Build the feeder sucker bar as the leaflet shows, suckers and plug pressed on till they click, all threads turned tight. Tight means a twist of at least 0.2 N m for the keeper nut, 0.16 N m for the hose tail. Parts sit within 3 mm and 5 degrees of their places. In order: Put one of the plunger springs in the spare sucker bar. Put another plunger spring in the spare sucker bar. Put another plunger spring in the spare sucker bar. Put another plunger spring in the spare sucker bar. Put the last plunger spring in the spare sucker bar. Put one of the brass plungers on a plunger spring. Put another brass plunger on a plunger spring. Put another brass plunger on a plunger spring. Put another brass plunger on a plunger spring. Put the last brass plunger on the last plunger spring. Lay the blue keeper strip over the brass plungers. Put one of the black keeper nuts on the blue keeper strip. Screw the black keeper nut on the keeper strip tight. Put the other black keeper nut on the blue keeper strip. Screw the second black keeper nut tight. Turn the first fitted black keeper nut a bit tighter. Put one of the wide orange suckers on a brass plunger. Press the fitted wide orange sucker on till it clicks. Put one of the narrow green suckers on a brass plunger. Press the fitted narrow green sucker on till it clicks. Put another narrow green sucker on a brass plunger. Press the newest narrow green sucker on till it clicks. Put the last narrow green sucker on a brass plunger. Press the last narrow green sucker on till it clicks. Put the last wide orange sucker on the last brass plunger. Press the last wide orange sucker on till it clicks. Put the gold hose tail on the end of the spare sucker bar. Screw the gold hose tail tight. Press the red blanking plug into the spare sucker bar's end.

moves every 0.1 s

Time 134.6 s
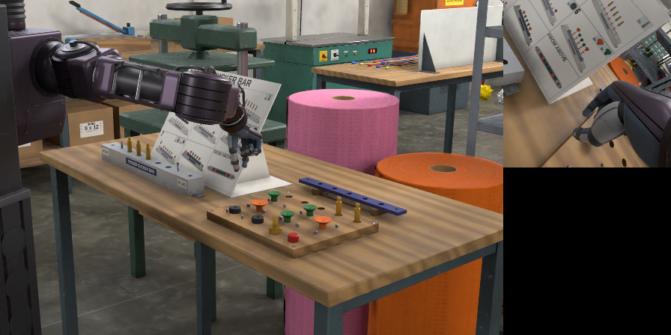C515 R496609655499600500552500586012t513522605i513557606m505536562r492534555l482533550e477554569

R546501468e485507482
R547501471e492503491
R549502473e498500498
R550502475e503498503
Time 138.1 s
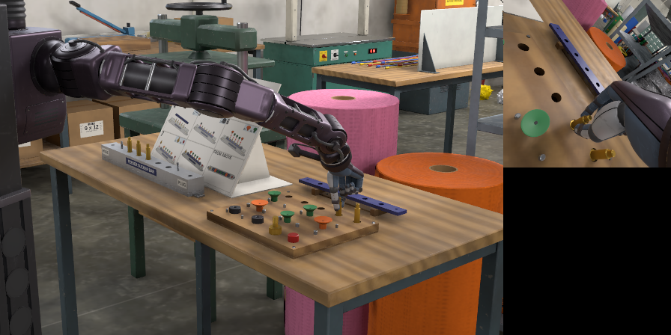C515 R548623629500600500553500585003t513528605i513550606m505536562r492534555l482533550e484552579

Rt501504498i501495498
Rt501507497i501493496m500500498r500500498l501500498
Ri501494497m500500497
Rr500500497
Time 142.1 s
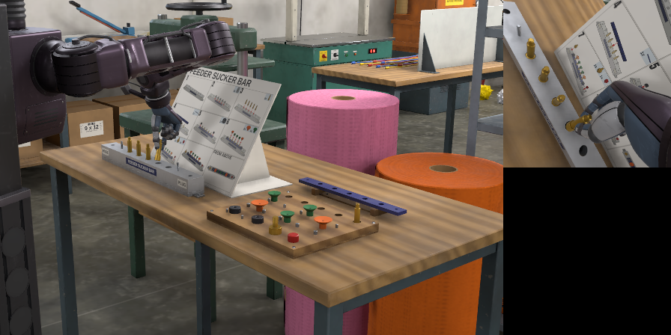C515 R440612715486596476548528583002t513529604i513549606m505537556r491535550l482534545e478540658

R499500500
hold
R499501499
R499503498
R499504499
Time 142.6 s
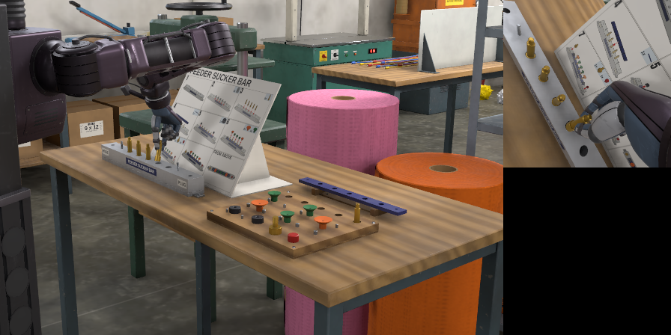C515 R440612715486596476548528583002t513529604i513549606m505537556r491535550l482534545e478540658

R499503500
R500501502
R501500503
R500500502503500498500
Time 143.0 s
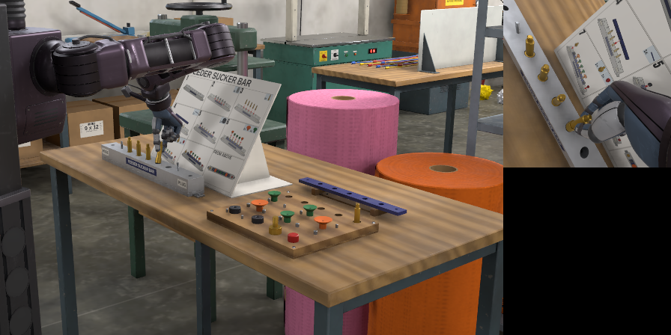C515 R441613716486596476548528583002t513529604i513549606m505537556r491535550l482534545e478541659

R497501497510500494500
R495502492515500491500t501505499l500500499
R493502489518500489500
R494504492515500492500
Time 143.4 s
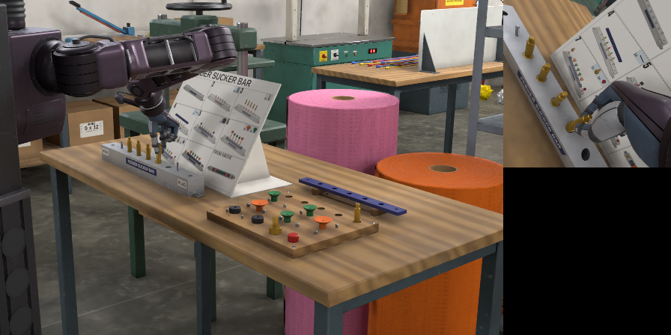C515 R440614714496600493550508586002t513528604i513549606m505537556r491535550l482534545e479543657

R496505496508500496500
R498505499
hold
hold
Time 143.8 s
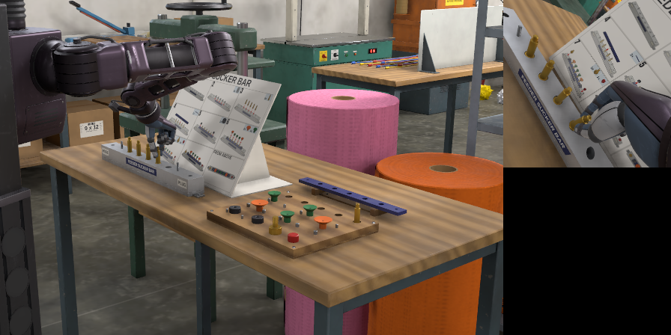C515 R439616713500600500550500587002t513528605i513549606m505537556r491535550l482534545e479545657

hold
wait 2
R499499499
hold
hold
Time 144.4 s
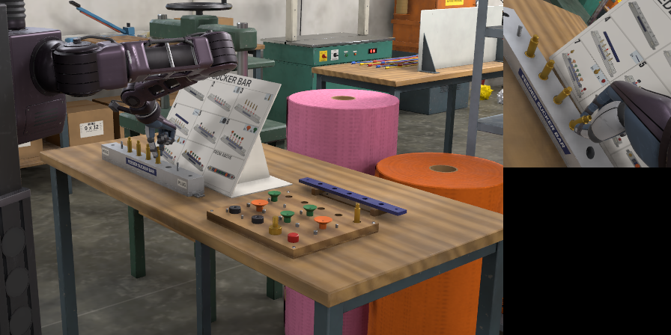C515 R439616713500600500550500587002t513528605i513549606m505537556r491535550l482534545e479545657

hold
Rt500503499i500497499
Rt499500500i500499500
Rt500498500i500502500
Rt500496500i500504500
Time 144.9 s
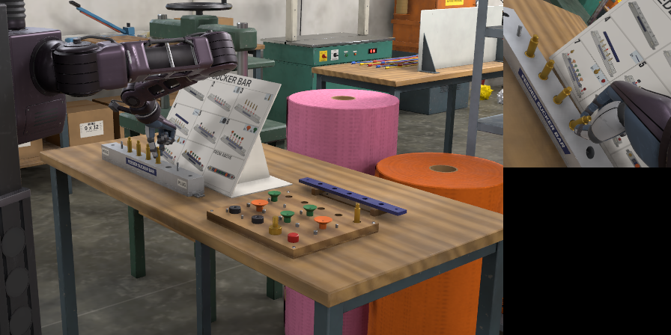C515 R439616713500600500550500587004t513526605i513550606m505537556r491535550l482534545e479545657

Rt500494500i499508500m500500502r500500501l500500501
Rt500496500i499506500r500500502
Rt500498500r500500503
Rm500500502l500500501
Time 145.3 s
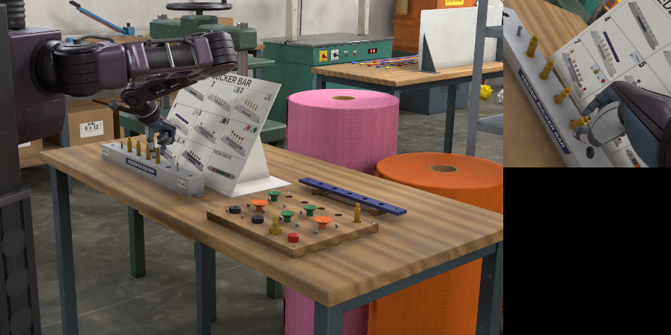C515 R439616713500600500550500587012t513522605i513556606m505537558r491535552l481534546e479545657

Rl500500501
Rm500500502r500500502
R499494500m500500502l501500501e501492499
R499483499l501500501e499483499
R507476493m500500502l500500501e505472489
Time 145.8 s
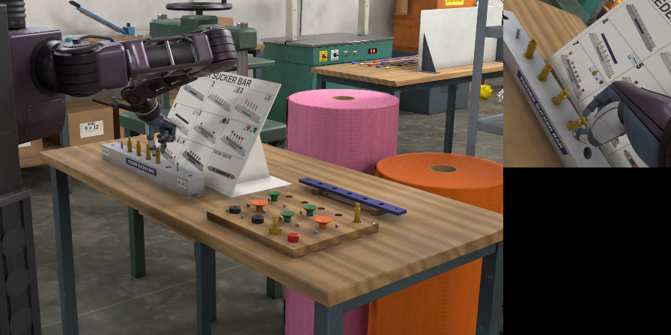C515 R439613713500600500550500587012t513522605i513557606m506536561r491535554l482534547e479542657

R522476481r500499501l500500501e514473471
R535483470l500500501
R540493463l500500501
R541499461l500500501
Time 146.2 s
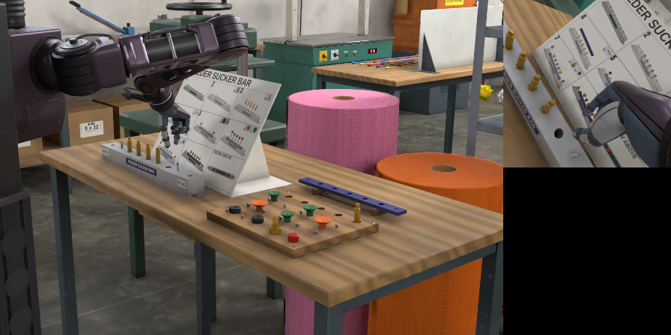C515 R449607705500600500550500587012t513522605i512557606m506536562r491534555l482534548e487536641

R539501459
R538501458e512517427
R536501457l501500501e505523425
R536501457500501500500
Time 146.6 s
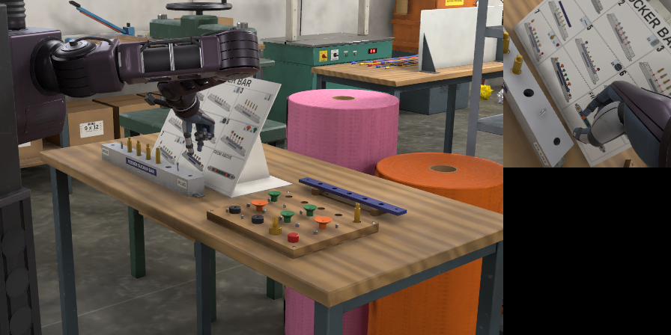C515 R465607689500600500550500587012t513522605i512557606m506536562r491534555l481534549e492542612

R536501456
R536502456l500499501
R536502455
R537501456
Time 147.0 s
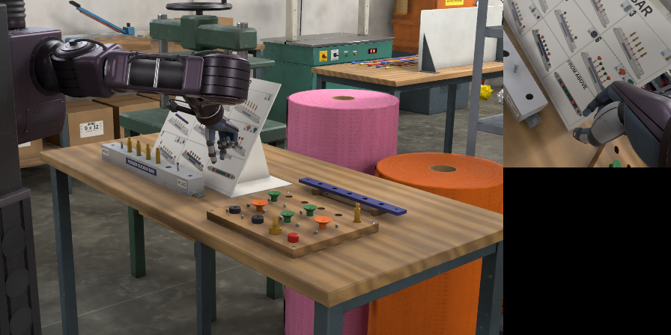C515 R482608669499600500551500586012t513522605i512557606m506536562r491534555l482533550e486549584

R537501457499501499500
R538501459
R540502459
R542502461
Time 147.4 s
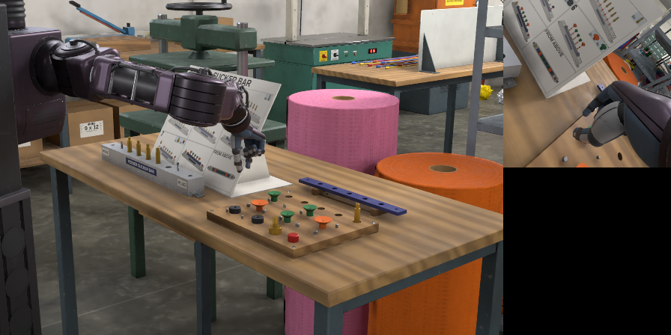C515 R498608651500600500551500586012t513522605i512557606m506536562r491534555l482533550e475554566

R543502463
R544501466e490501489
R546501468500501499500e495502495
R548501470e501501501
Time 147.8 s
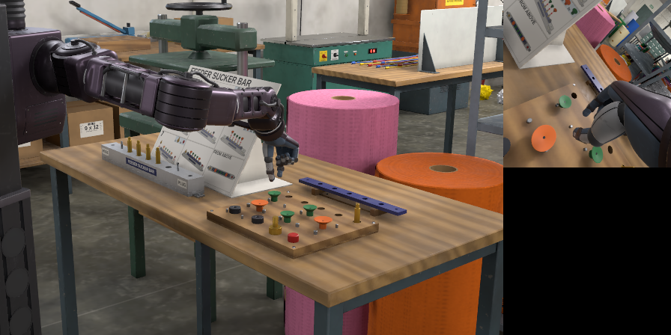C515 R513609638500600500552500586012t513522605i512557606m506536562r491534555l482533550e470555561

R549501473e507501508
R550501475e513500514
R552501477e516500519
R552504478499500500500
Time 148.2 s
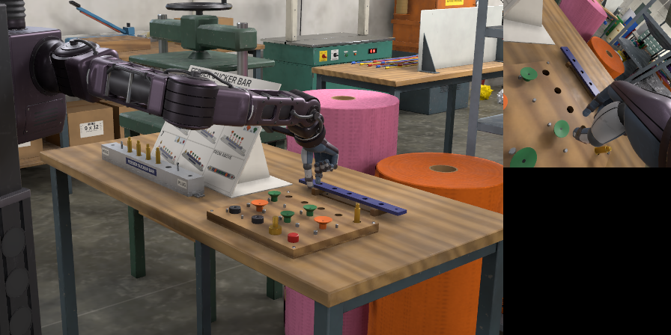C515 R536610626500600500552500585012t513522605i512557606m506536562r491534555l482533550e474555565

R551505479
R543508482
R532510487
R519509492
